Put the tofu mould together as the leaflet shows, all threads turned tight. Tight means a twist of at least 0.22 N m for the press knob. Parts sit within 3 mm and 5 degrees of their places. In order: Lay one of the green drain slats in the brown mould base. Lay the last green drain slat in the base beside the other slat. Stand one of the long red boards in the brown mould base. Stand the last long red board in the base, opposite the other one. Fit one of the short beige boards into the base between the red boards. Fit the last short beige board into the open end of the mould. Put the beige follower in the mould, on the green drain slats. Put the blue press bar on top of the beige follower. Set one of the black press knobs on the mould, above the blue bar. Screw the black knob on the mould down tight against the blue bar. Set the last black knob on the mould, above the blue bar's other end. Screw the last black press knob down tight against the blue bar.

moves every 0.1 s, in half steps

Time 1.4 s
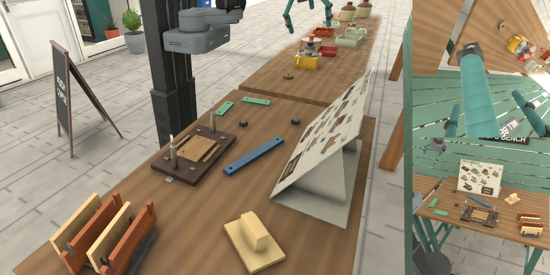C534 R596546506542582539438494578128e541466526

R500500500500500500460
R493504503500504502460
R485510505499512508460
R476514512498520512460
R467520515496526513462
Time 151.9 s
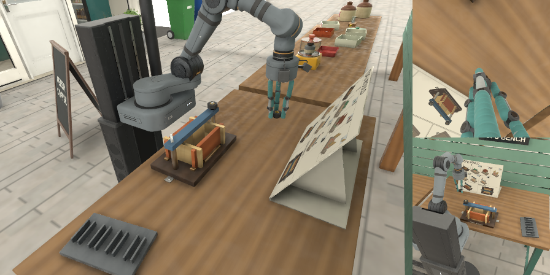C534 R558612455501600500420501560034e510520485

R410472446500466502500
R412472446499468504500
R412472446499468504500
R412472446500468502500
R412472446502468502500
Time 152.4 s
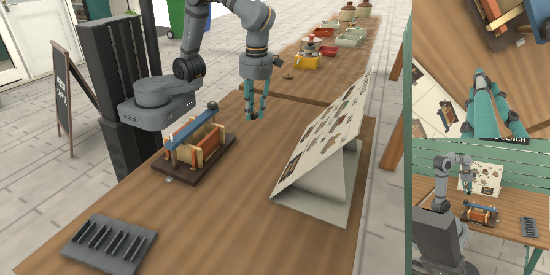C534 R534604441502600499405502532034e495514483

R412472446502466502500
R412472446500466502500
R410472446500468502500
R410472446499468504500
R412472446499468504500
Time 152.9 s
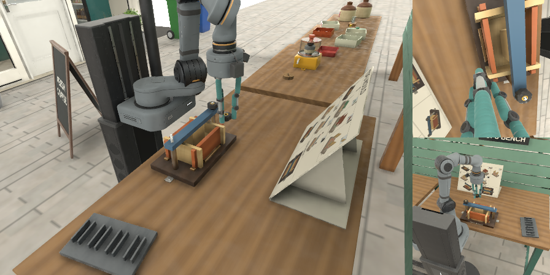C534 R510596427502600500400502501034e487512480

R412472446500468502500
R412472446502466502500
R410472446502466502500e493504458
R412472446500468502500
R413474450500468502500
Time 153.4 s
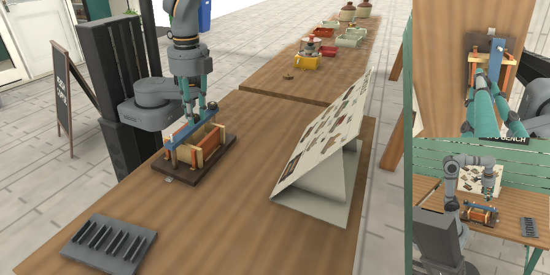C534 R486588413502600500404502471034e484512471

R421488454500470502500
R434508460500476502500
R463528477500486502500
R489536494
R500526500
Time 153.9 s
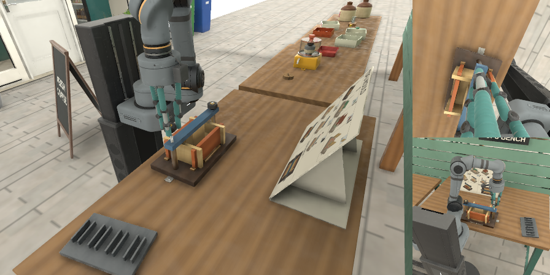C534 R472591404501600501411501454034e480512461

hold
hold
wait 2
R500502502
R500504502498500500500
R500506502
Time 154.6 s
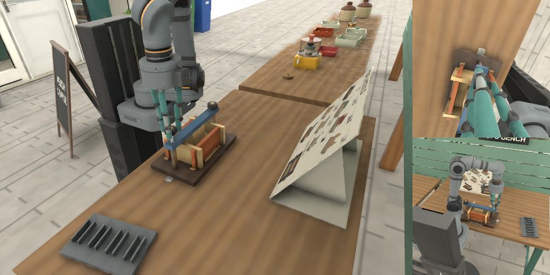C534 R472593405501600500411501454034e480512462

R500508500
R500510498
R500512500
R500510500
R500510500
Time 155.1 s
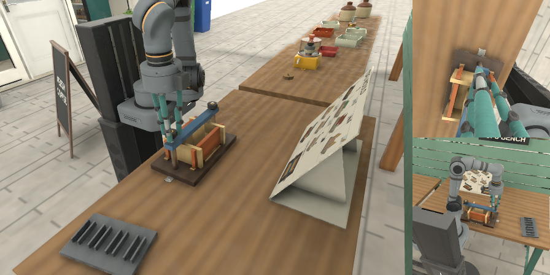C534 R472595405501600500411501454034e480512462

R500510500
R500510500
R500510500
R500510500
hold
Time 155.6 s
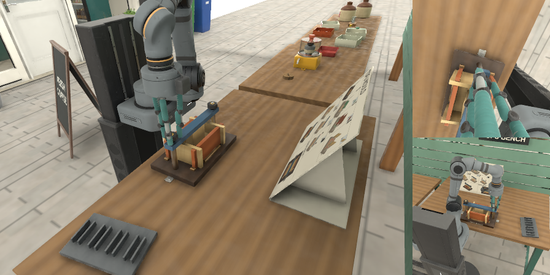C534 R472598405501600500411501454034e480513462

R500500500
hold
hold
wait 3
R500500500500542500500
R500500500500586500500
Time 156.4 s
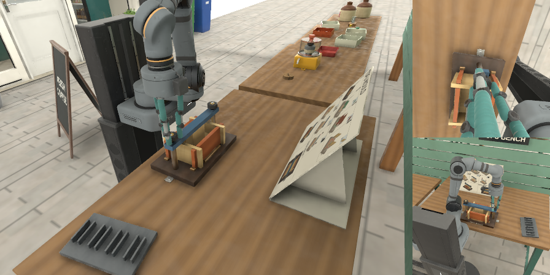C534 R472598405501600500403501475034e480513462

R500500500500602498500
R500502500500602498500
R500502500500602498500
R500502500500604498500
R500502500500604498500
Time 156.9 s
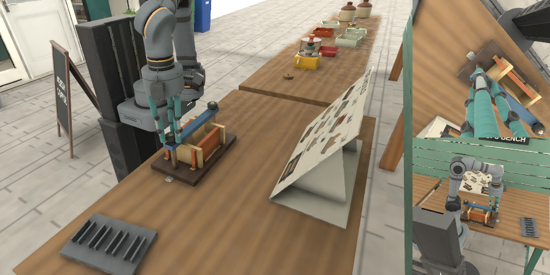C534 R472598405500600500425500566034e480513462

R500502500500604498500
R500502500501604496500
R500502500501602496500
R500502500501602496500
R500502500500604498500
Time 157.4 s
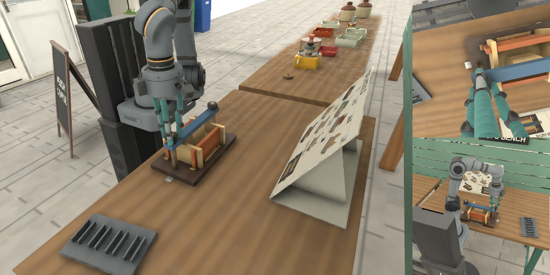C534 R472598405500600500513500599034e481513462

R500502500500604498500
R500502500501604496500
R500502500501604496500
R500502500501602496500
R500502500501602496500
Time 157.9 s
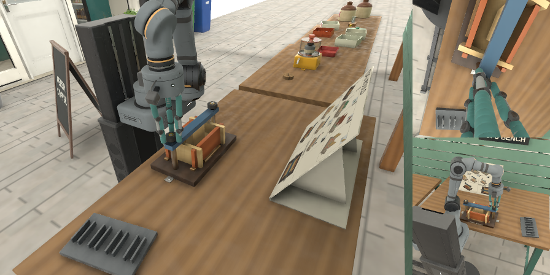C534 R472598405500600500589500545034e481513461

R500502500499604496500
R500502500498604498500
R500502500500596498500
R500502500498560498500
hold
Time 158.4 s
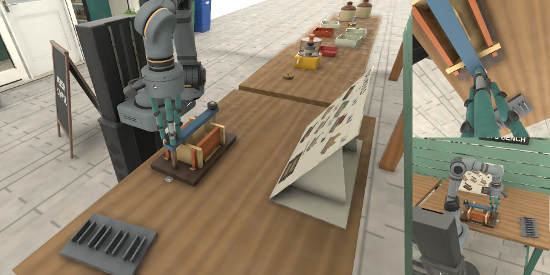C534 R472598405500600500596500471034e481513462

hold
R500502500498500498500
R500500500500500500500
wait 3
R500500500500500500511
hold
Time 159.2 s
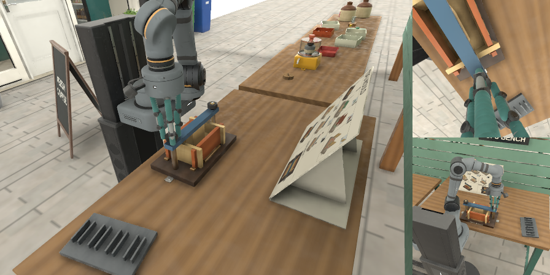C534 R472598405500600500596500470035e481513461

hold
hold
R500500500500496500500
R500500500498464498500
R500502500498422498500
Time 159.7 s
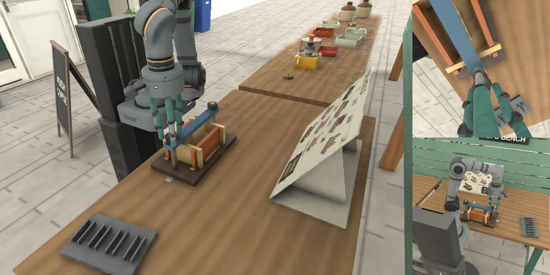C534 R473598405501600500598499481045e481513462

R498502500500400500500
R500500500500396502500
R502500500498396502500
R500500500498396500500
R500500500500396500500
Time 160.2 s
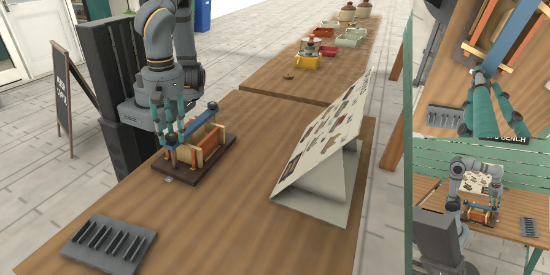C534 R472598405501600499571500570045e480513462

R500500500500396500500
R500500500500396502500
R500500500500396502500
R500500500500396500500
R500500500500396500500
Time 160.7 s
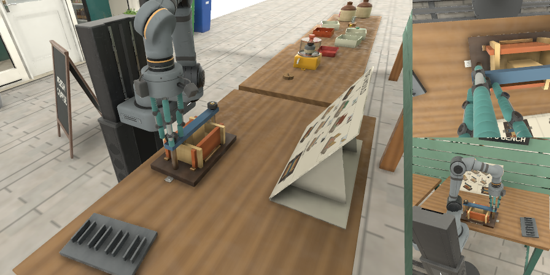C534 R472598405501600500480500598045e480512461

R500500500500394500500
R500500500500394500500
R500500500498396500500
R500500500498396500500
R500500500500396502500
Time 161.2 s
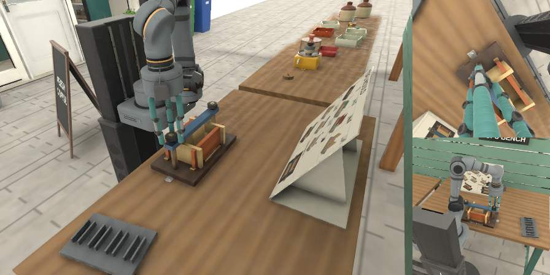C534 R472598405501600500407501536045e480512462

R500500500500396502500
R500500500500396500500
R500500500500396500500
R500500500500396500500
R500500500500396502500
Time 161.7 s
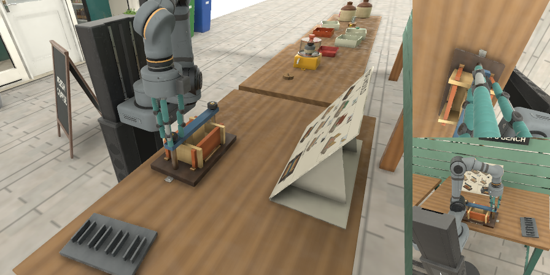C534 R472598405501600500419501442045e479512462

R500500500500396502500e504502499
R500500500500396500500
R500500502500396500500
R498500500500396500500
R498500498498396502500
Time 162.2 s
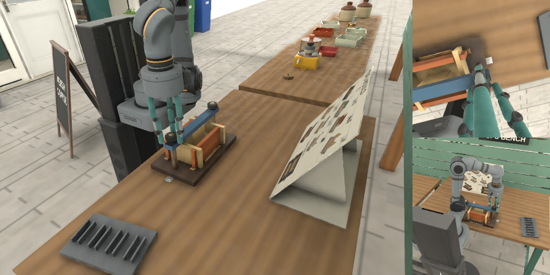C534 R472598405501600500504500400045e479512461

R500500500498398502500
R502500502500430500500
R500500500
R500500500500496500500
hold
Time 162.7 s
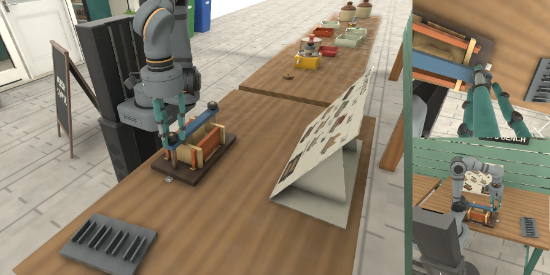C534 R472598405501600500552499415045e478511462

R500500500500500500477
hold
hold
hold
hold
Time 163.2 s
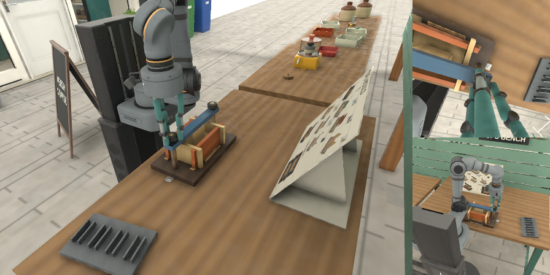C534 R472598405501600500552499415034e478511462

hold
hold
hold
R500500500500504500500
R500500500500536500500
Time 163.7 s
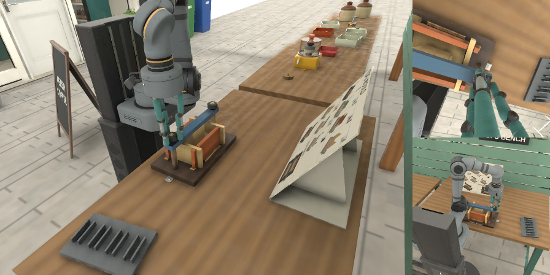C534 R472598405501600500551499414033e478511462

R500500500500576500500
R500500500502598500500
R500500500502602498500
R500500500500602498500
R500500500502604498500
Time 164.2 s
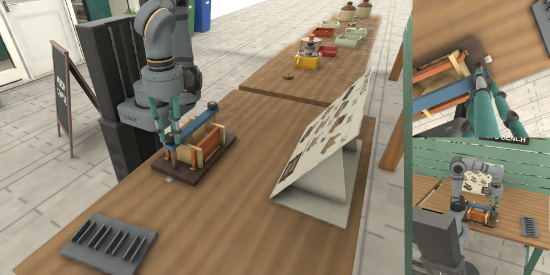C534 R472598405500600499469500405033e479512462

R500500500502604498500
R500500500500604498500
R500500500500604498500
R500500500501604496500
R500500500501602496500
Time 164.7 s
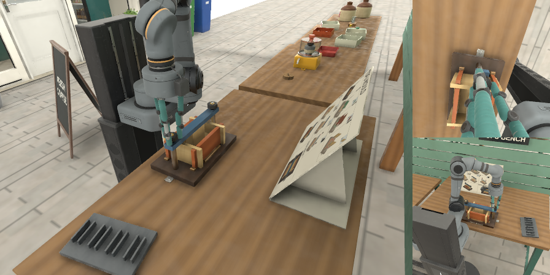C534 R472598405500600500404500474033e480512462

R500500500501602496500
R500500500501604496500
R500500500500604498500
R500500500500604498500
R500500500498604498500
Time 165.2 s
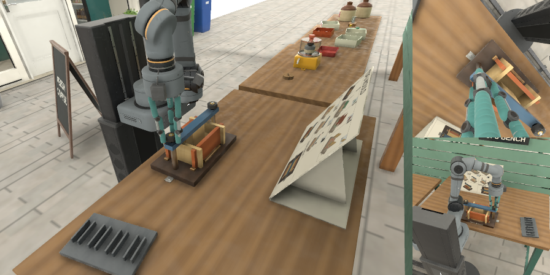C534 R472598405500600500424500565033e480512461

R500500500498602498500
R500500500498602498500
R500500500498604498500
R500500500498604498500
R500500500498602498500
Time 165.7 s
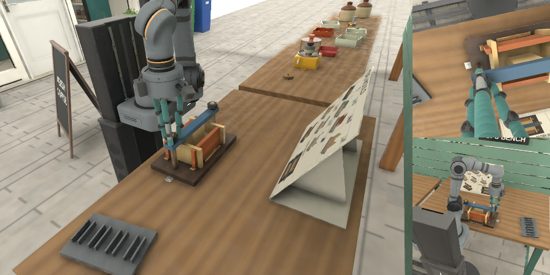C534 R472598405500600501512499599033e480513461

R500500500498602498500
R500500500498604498500
R500500500498604498500
R500500500498604498500
R500500500498604498500
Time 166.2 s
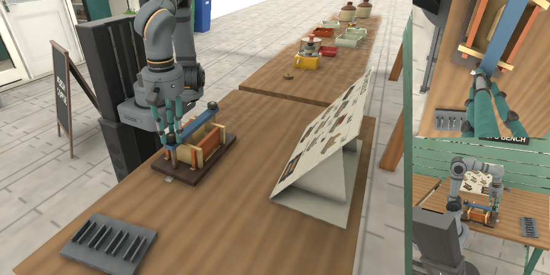C534 R472598405500600501589499545033e480513461

R500500500498602498500
R500500500498600498500
R500500500498568500500
R500500500498526500500
hold
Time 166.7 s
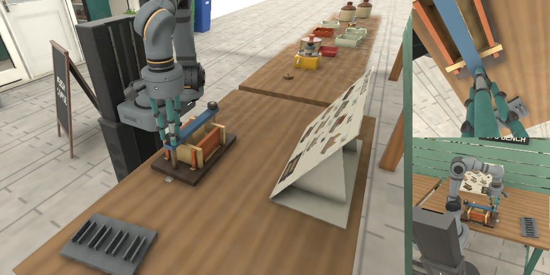C534 R472598405501600501598500478033e480513461

hold
R500500500498500500512
hold
hold
hold
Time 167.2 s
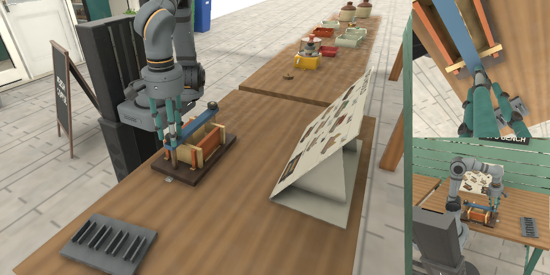C534 R472599405501600500597499478045e480513461

hold
hold
R500500500500484500500
R500500500500444500500
R500500500500410500500
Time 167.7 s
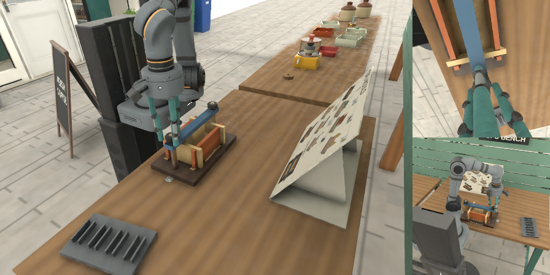C534 R472599405501600500600499506045e480513462

R500500500500398500500
R500500500500396500500
R500500500498396500500
R500500500498396500500
R500500500500396502500
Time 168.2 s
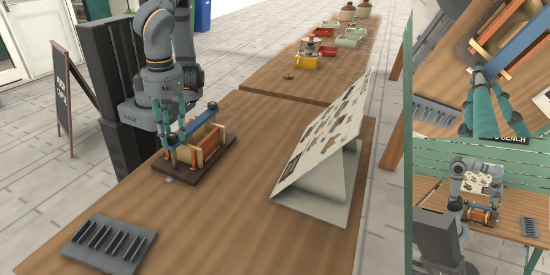C534 R472598405501600500550499586045e480512461

R500500500500396502500
R500500500498396500500
R500500500498396500500
R498500500500396500500e502504498
R500500500500396502500
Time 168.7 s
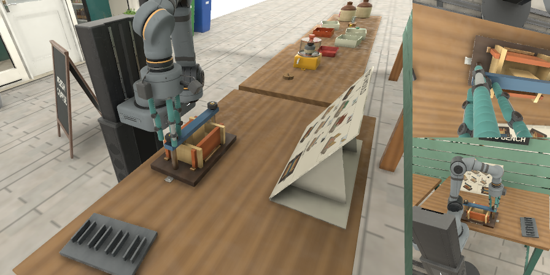C534 R472599405501600500455500589045e480512461

R500500500500396502500
R500500500500396500500
R500500500500396500500
R500500500498396500500
R500500500500396500500
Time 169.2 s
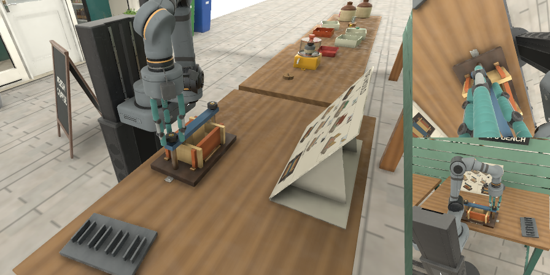C534 R472599405501600500401501512045e480512462

R500500500500398502500
R500500500500398502500
R500500500500396500500
R500500500500396500500
R500500500500396500500
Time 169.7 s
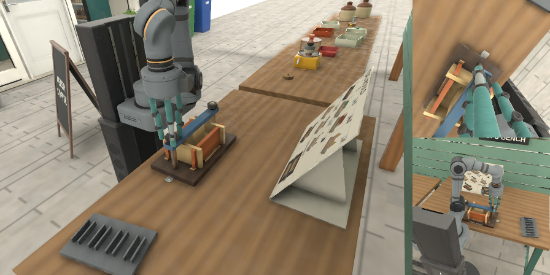C534 R472598405501600500435500424045e479512462

R500500500500396500500
R500500500500396500500
R500500500498396500500e504500501
R500500500498396502500
R500500502500396502500
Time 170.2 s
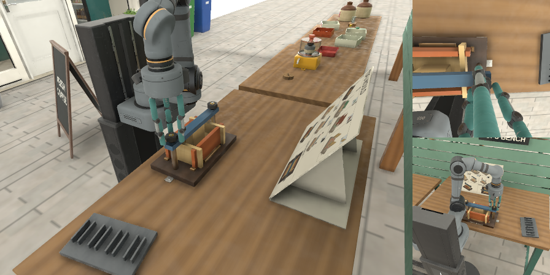C534 R473598405501600500528499404045e479512462

R500500500500412502500
R498500498500454500500
R500500500
R500500500500500500500
hold
R500500500500500500477
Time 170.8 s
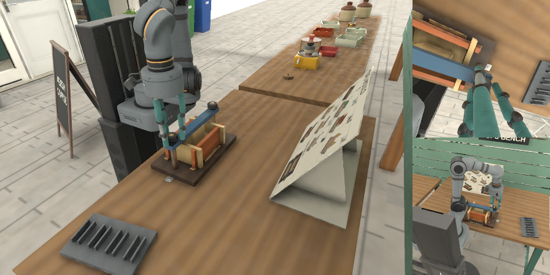C534 R472599405501600500556499417045e479511461

hold
hold
hold
hold
hold
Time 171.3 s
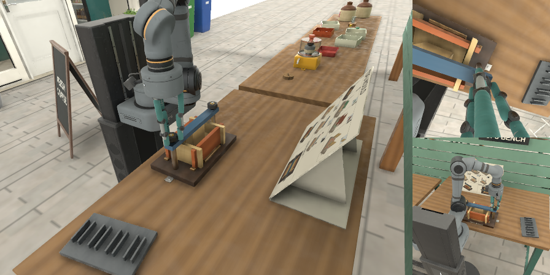C534 R472598405501600500556499417035e479511461

hold
hold
R500500500500518500500
R500500500500558500500
R500500500500592500500
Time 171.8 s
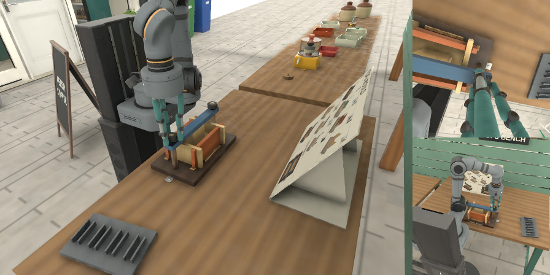C534 R472599405501600500538500408034e479511462

R500500500500604500500
R500500500500606498500
R500500500500606498500
R500500500502606498500
R500500500500608498500
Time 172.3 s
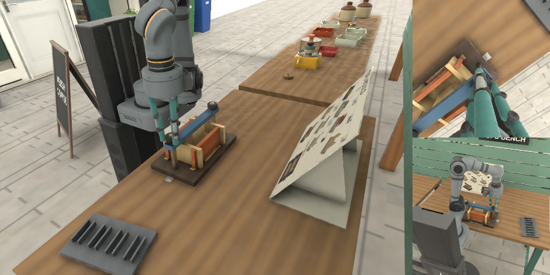C534 R472599405500600500443500418034e479512462

R500500500500608498500
R500500500501606496500
R500500500500606498500
R500500500500606498500
R500500500500606498500
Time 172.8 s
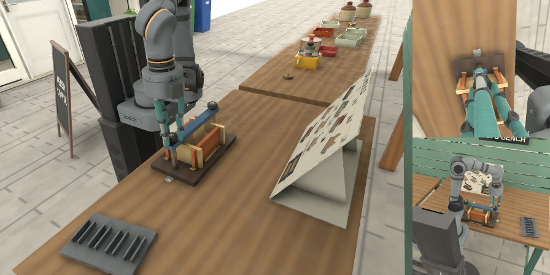C534 R472599405500600500400500505034e480512461

R500500500501608496500
R500500500499608496500
R500500500500606498500
R500500500500606498500
R500500500498606498500
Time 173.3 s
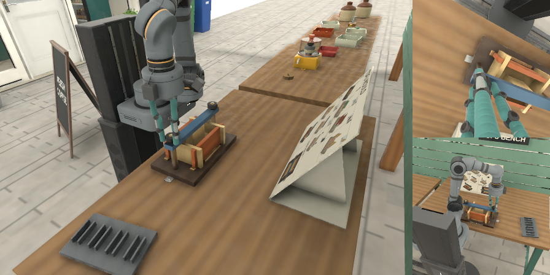C534 R472599405500600500451500587034e480512461

R500500500498606498500
R500500500498606498500
R500500500498608498500
R500500500498608498500
R500500500498606498500
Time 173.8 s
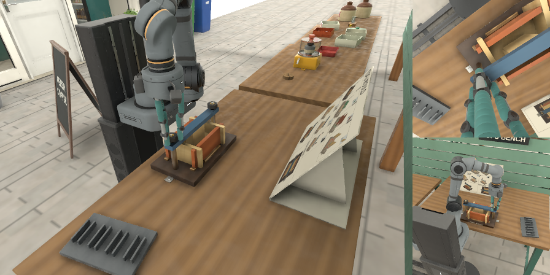C534 R472599405500600501548500588034e480513461

R500500500498606498500
R500500500498606498500
R500500500498606498500
R500500500498606498500
R500500500498608498500
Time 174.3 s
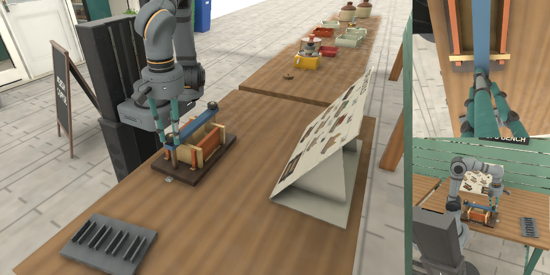C534 R472599405500600501600500506034e480513461

R500500500498590498500
R500500500498548498500
hold
hold
R500500500498500498511
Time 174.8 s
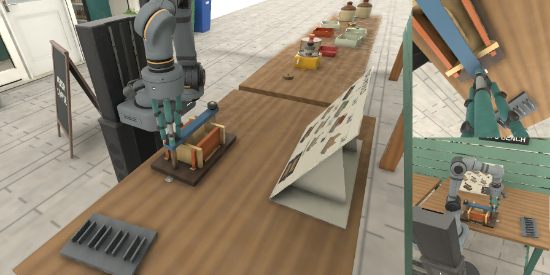C534 R472599405500600501594500465034e480513461

hold
hold
hold
R500500500500496500500
R500500500500464500500
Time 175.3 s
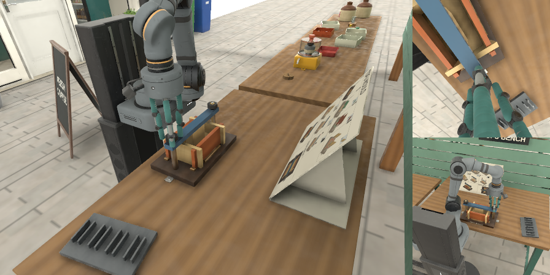C534 R472599405501600500594499466045e480513461

R500500500498422502500
R500500500498398502500
R500500500500394500500
R500500500500394500500
R500500500500394500500
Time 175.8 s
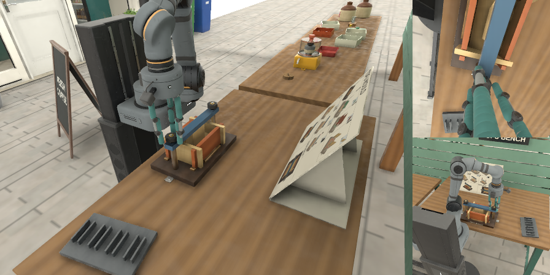C534 R472599405501600500586499551045e480512461

R500500500498392502500
R500500500498392502500
R500500500500394500500
R500500500500394500500
R500500500500394500500e504506501
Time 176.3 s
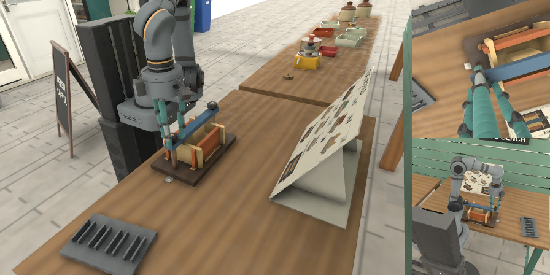C534 R472599405501600500502500600045e480512461

R500500500500394502500
R500500502498394502500
R498500498498392500500
R498500498500392500500
R500500500500394502500
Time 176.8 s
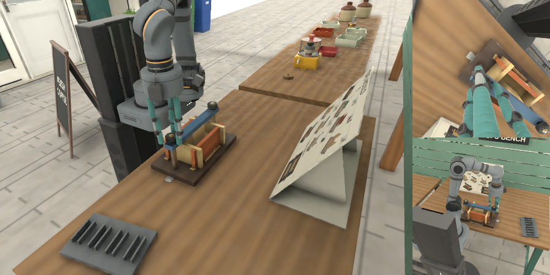C534 R472599405501600500416501554045e480512462

R502500500500394502500
R500500500500394500500
R500500500500394500500
R500500500500394500500
R500500500500394500500
